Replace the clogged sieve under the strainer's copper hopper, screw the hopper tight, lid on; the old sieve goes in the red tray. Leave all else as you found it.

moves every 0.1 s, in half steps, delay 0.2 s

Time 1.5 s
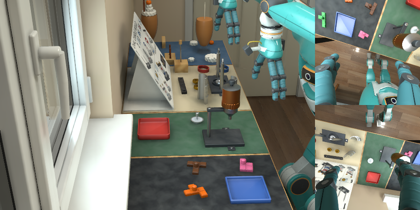C526 R555627635501600500528500404126t500425646i512574647m488574647e564584707 L576641563500600500473500596126t500575645i512426647m488426647e618597503

hold
B501502498
B503507491
B507515482
B511522474
B513527468
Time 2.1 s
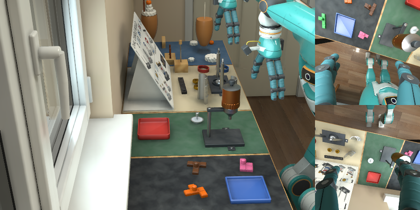C526 R555627635501600500525500403126t500425646i512574647m488574647e566584707 L574641563500600500475500597126t500575645i512426647m488426647e614597501

B515530464
B516532462
B517532461
B516531462
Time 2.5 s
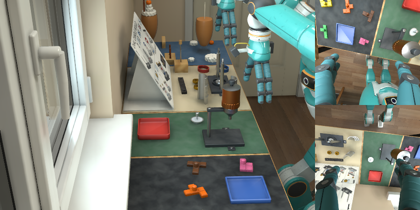C526 R553627632501600500515500401126t500425646i512574647m488574647e572584703 L564641558500600500486500599126t500575645i512426647m488426647e598597493

B514528467
B511523473
B508516480
B504509488
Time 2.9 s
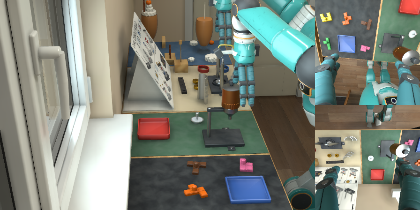C526 R551627630501600500505500400126t500425646i512574647m488574647e577584698 L555641555500600500496500600126t500575645i512426647m488426647e582597487

hold
hold
hold
hold
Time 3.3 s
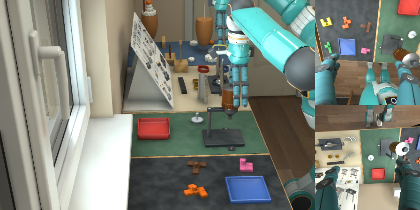C526 R551627630501600500502500400126t500425646i512574647m488574647e578584698 L553641555500600500498500600126t500575645i512426647m488426647e579597486

hold
R506512511497486499500t500506500i500494500m500494500 L500500509500520500500t500493500i500507500m500507500
R514524527496470497500t500512500i500488500m500488500 L502500521500542500500t500488500i500512500m500512500
R519538542495454496500t500511500i500489500m500489500 L502502535500564500500t500489500i500511500m500511500
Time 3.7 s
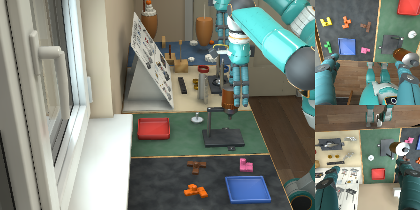C526 R551628630501600500507499400126t500427646i512572647m488572647e578585699 L553641556500600500504500600126t500573646i512428647m488428647e578597486

R523548549495444494500t500509499i500490499m500490499 L503504541500580500500t500491500i500511500m500511500
R525550552494440492500t500507500i500489500m500489500 L502504544500586500500t500493500i500511500m500511500e470508533
R525546548494442492500t500506500i500489500m500489500 L502504544500588500500t500494500i500511500m500511500e471508535
R519538537496454493500t500506500i500488500m500488500 L502502544500590500500t500494500i500511500m500511500e472508537
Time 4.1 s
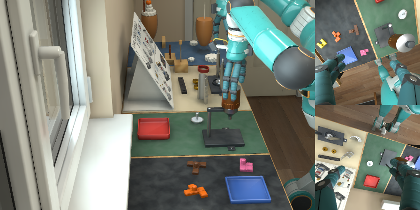C526 R556637640506600496544494410100t500440646i512557647m488557647e583593710 L553642564500600500556500583100t500560646i512443647m488443647e572599493

R514528527497468495500t500507500i500489500m500489500 L502502544500590500500t500494500i500504500m500504500
R506514512499484498500t500507500i500489500m500489500 L502502544502590499500t500493500i500504500m500504500
Rt500508500i500488500m500488500 L502504544502590499500t500492500i500503500m500503500
Rt500509500i500488500m500488500 L502504544500590500500t500499500e476510541
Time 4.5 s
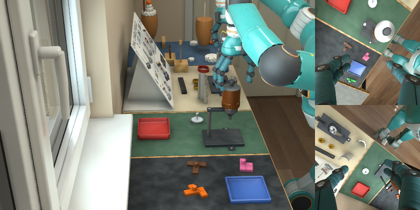C526 R559644646511599496565490425078t500448646i512543647m488543647e587597715 L554642574500600500595500530084t500552646i512452647m488452647e565602502

Rt500509500i500488500m500488500 L503504546500590500500t500490499i500512499m500512499e486490539
Rt500509500i500488500m500488500 L505502545500590500500t500498500i500501500m500501500e487492540
R501500502t500510500i500488500m500488500 L505502545501590502500t500495500i500504500m500504500e483506545
Rt500512500i500493500m500493500 L502504544501586502500t500502500i500496500m500496500e489496540
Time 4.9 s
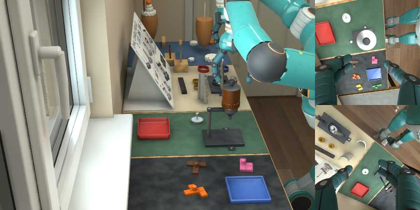C526 R559644646511599496565490424054t500459646i512529647m488529647e587597715 L555643584500600500593500463068t500545646i512459647m488459647e561602511

Rt500512500i500494500m500494500 L501504540500582500500i500497500m500497500e492490538
Rt500513500i500496500m500496500 L502502530500566500500e492500529
Rt500503499i500497499m500497499 L502502521502546499500e493506522
Rt500511496i500489497m500489497 L501502511502524499500
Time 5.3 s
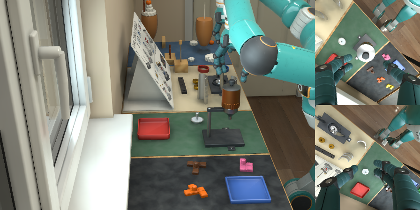C526 R559643647511599496565490424031t500473646i512521647m488521647e587597715 L555644592500600500557500418073t500546646i512456647m488456647e559602519

Rt500504500i500499500m500499500 L500500504500508500500
Rt500511497i500494498m500494498
Rt500499501i500504501m500504501
Rt500499501 L499504498
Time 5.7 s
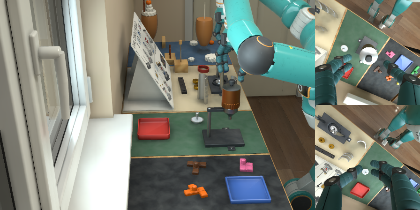C526 R559643647511599496565490424017t500481644i512515646m488515646e587597715 L555644594500600500547500412074t500546646i512456647m488456647e558603520

L500524496
L501546493500502500500
L501560493
L502564495500502500500t500496500i500504500m500504500
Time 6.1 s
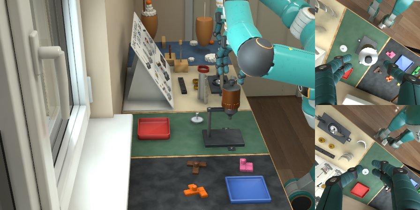C526 R559643647511599496565490424021t500480645i512518646m488518646e587597715 L555649593500600500547500412074t500546646i512456647m488456647e557605519

L501558497t500488500i500512500m500512500
L502546499
L500526500t500488500i500512500m500512500
L500508500t500498500i500501500m500501500
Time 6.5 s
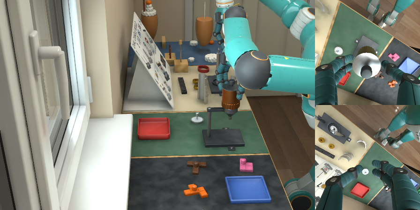C526 R559643647511599496565490424021t500480645i512518646m488518646e587597715 L555661592500600500546500411056t500537646i512464647m488464647e556613518

Lt500491497i500508498m500507498
Lt500480494i500516496m500515496
Lt500473491i500522494m500522494
hold
Lt500471490i500525494m500524494
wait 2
L500500500500456500500e502488499
L500500500500410500500
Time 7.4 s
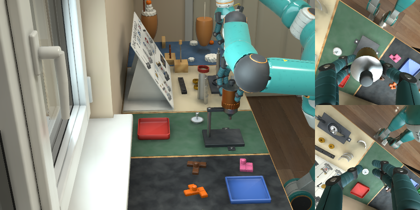C526 R559643647511599496565490424021t500480645i512518646m488518646e587597715 L555662592500600500546500411049t500532645i512466646m488467646e556613517

L500500500500392500500
L500498500500390500500e506476499
L500500500499390498500
L500500500499390498500
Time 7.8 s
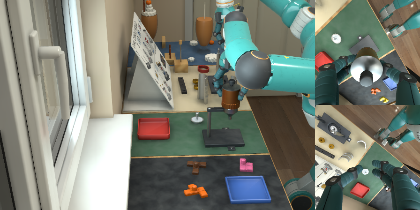C526 R559644647511599496565490424021t500480645i512518646m488518646e587597715 L556662592500600500590500456049t500533645i512467646m488467646e557609517

L498498501500390500500
L498500501500392500500e507476501
L497500499500392500500
L497500499500390500500
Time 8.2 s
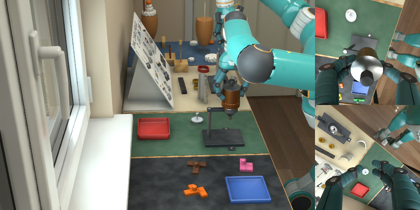C526 R559643647511599496565490424021t500480645i512518646m488518646e587597715 L556662593500600500594500535049t500533645i512467646m488467646e558605517

L497500499499390498500
L497500499499390498500e507476505
L497500499500390500500
L496500497500390500500
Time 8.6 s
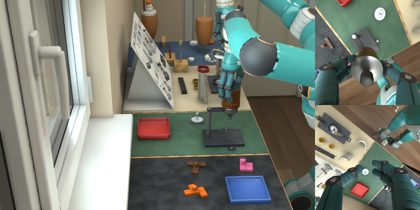C526 R559643647511599496565490424021t500480645i512518646m488518646e587597715 L556662593500600500539500592049t500533645i512467646m488468646e559601518

L496500497500390500500e509478500
L496500497500390500500
L498500496500390500500e512474501
L498500496499392498500
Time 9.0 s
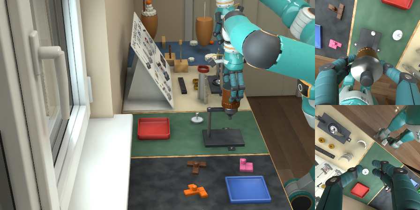C526 R559644647511599496565490424021t500480645i512518646m488518646e587597715 L555662593500600500459500591049t500533645i512467646m488468646e561596518

L498500496499392498500
L498500496498390501500e513472503
L500500496498390501500
L500500496500392500500
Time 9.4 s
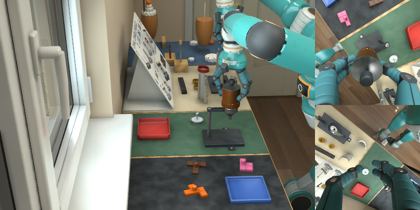C526 R559643647511599496565490424021t500480645i512518646m488518646e587597715 L555662593500600500406500533049t500533645i512467646m488467646e564590519

L500500496499392498500e514472506
L500500496499390498500t500478494i500518496m500518496
L502500495498390501500t500493499i500507499m500506499
L503500496500398500500t500501500i500499500m500499500
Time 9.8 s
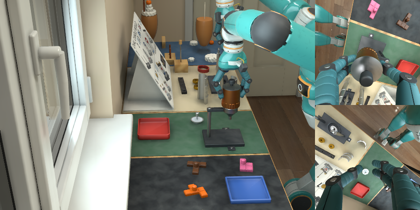C526 R559643647511599496565490424021t500480645i512518646m488518646e587597715 L555662593500600500411500453049t500533645i512467646m488467646e566585521

L501500497499436498500t500502500i500498500m500498500
L501500497499476498500t500503500i500497500m500497500
Lt500504500i500497500m500498500
Lm500498500
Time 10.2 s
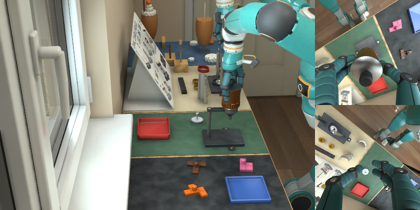C526 R559644647511599496565490424021t500480645i512518646m488518646e587597715 L555662592500600500452500412054t500535645i512464647m488464646e568581522

L500500500500510500500
L500500500500546500500
L498500501501586502500t500501500e490518494
L498502501501606502500
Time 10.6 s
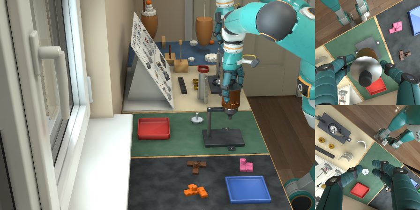C526 R559643647511599496565490424021t500480645i512518646m488518646e587597715 L555662592500600500447500415059t500538645i512462647m488462646e568583521

L501500502500608500500
L500500500500608500500
L498500501500608500500e488522495
L499500503500610500500
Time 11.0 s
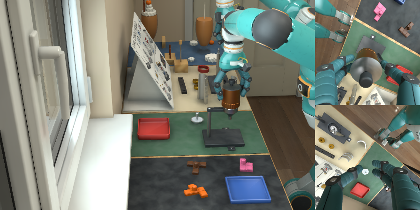C526 R559643647511599496565490424021t500480645i512518646m488518646e587597715 L555662592500600500403500476060t500539645i512462647m488462646e565588519

L501500502500610500500
L500502500500608500500
L500500500502608499500e493520495
L501500502502610499500
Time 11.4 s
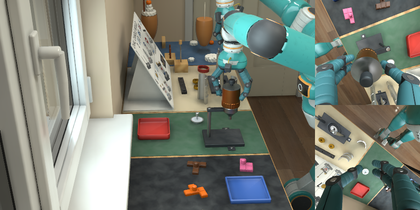C526 R559644647511599496565490424021t500480645i512518646m488518646e587597715 L555662592500600500416500555060t500539645i512462647m488462646e562594518

L503500501500610500500
L501500502501610502500
L500500500501608502500e494518497
L502500499500608500500
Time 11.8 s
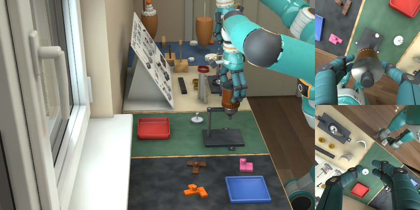C526 R559643647511599496565490424021t500480645i512518646m488518646e587597715 L555662593500600500483500598060t500539645i512462647m488462646e560599518

L502500499500608500500
L500500500500608500500e493520499
L499500498500610500500
L499500498500610500500
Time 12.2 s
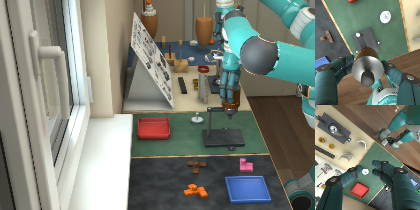C526 R559643647511599496565490424021t500480645i512518646m488518646e587597715 L555662593500600500560500580060t500539645i512462647m488462646e559603517

L500502500500608500500e496516500
L500500500500610500500
L502500499500610500500t500496500i500504500m500504500
L499500498502608499500t500495500i500505500m500505500
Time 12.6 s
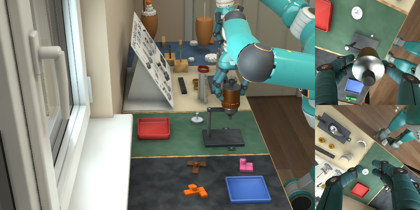C526 R559644647511599496565490424021t500480645i512518646m488518646e587598715 L555662592500600500599500511060t500539645i512462647m488462646e557607517

L499500498500600500500i500505500m500505500e496514502
L500500500500564500500t500500501i500505500m500505500
R500500500 L500500500500524500500t500501500i500499500m500505500
Lt500494499i500504499
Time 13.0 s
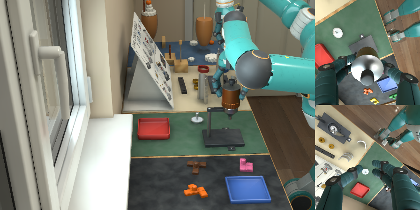C526 R559643646511599496565490424021t500480645i512518646m488518646e587598715 L555662592500600500580500440053t500536645i512465647m488466646e557611517

L502500499500492500500t500481496i500513498m500511498
L502500499500454500500t500471491i500522495m500519495
L500500500500414500500t500471490i500523494m500522494
L498500501500394500500t500470490i500525494m500524494e505478502
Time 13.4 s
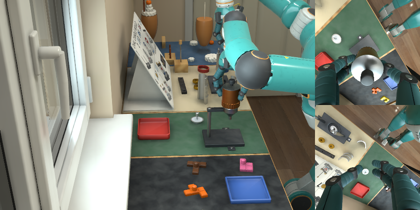C526 R559643646511599496565490424021t500480645i512518646m488518646e587598715 L555662592500600500581500442050t500534645i512466646m488468647e557610517

L499500503500390500500
L498500501500390500500m500523494
L496500502500392500500i500524494e505480502
L496500502500390500500
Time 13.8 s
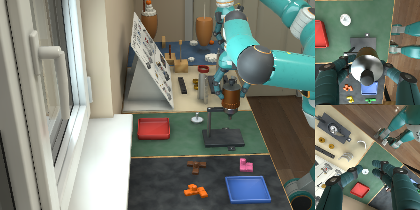C526 R559643646511599496565490424021t500480645i512518646m488518646e587597715 L556662592500600500599500515049t500533645i512467646m488468646e558606517

L496500502500390500500
L494500501500390500500e507478501
L494500501500390500500
L493500499500390500500
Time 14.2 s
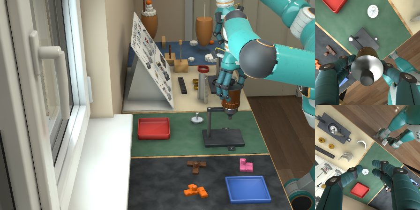C526 R559643646511599496565490424021t500480645i512518646m488518646e587597715 L556662593500600500557500582049t500533645i512467646m488469646e559602518

L493500499500390500500e509476500
L492500497500390500500
L492500497500390500500
L493500495498390501500e512474501
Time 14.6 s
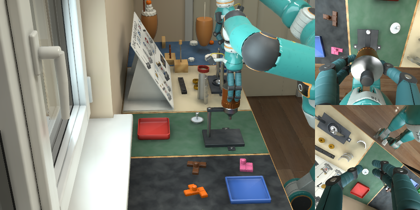C526 R559643647511599496565490424021t500480645i512518646m488518646e587597715 L556662593500600500479500598049t500533645i512467646m488468646e561597518

L493500495498390501500e513470500
L495500494498390501500e511476503
L495500494500390500500e512476501
L496500493500390500500t500471491i500523494m500522494e514472502
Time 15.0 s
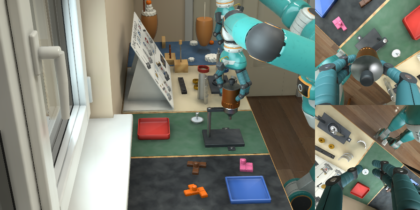C526 R559643647511599496565490424021t500480645i512518646m488518646e587597715 L555662593500600500414500552049t500533645i512467646m488468647e563592519

L496500493497390499500
L498500492497390499500
L498500492498390501500t500478494i500518496m500517496
L501500493500390500500t500493499i500506499m500506499e517470507
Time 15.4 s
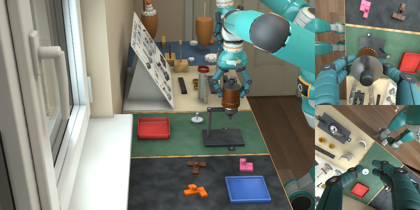C526 R559643647511599496565490424021t500480645i512518646m488518646e587597715 L555662593500600500404500473049t500533645i512467646m488468647e565586520

L501500493499398498500t500501500i500499500m500499500
L502500495499436498500t500503500i500499500m500499500
Lt500504500i500498500m500498500
L499500498500496500500t500504500i500497500m500498500
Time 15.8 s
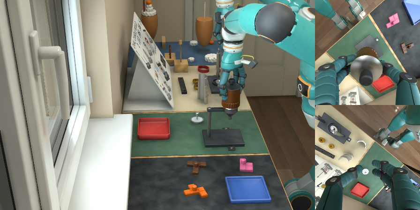C526 R559643647511599496565490424021t500480645i512518646m488518646e587597715 L555662592500600500449500414052t500534645i512464647m488465647e568581521

Lt500503500i500497500m500498500
hold
L500500500500508500500
L500500500500546500500i500501500
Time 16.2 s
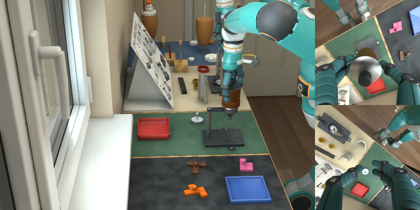C526 R559643646511599496565490424021t500480645i512518646m488518646e587597715 L555662592500600500453500412059t500538645i512462647m488462647e568581521

L498502501500586500500i500501500
L498502501500606500500
L498500501500608500500e488522495
L500500500501608502500
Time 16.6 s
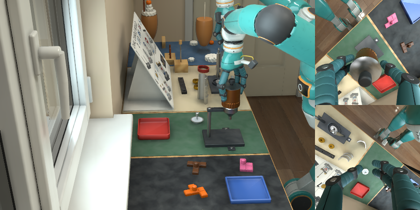C526 R559643646511599496565490424021t500480645i512518646m488518646e587597715 L555662592500600500420500440060t500538645i512462647m488462647e566586520

L501500502501610502500
L501500502500610500500
L499500503500608500500t500501500e489522497
L501500502500608500500
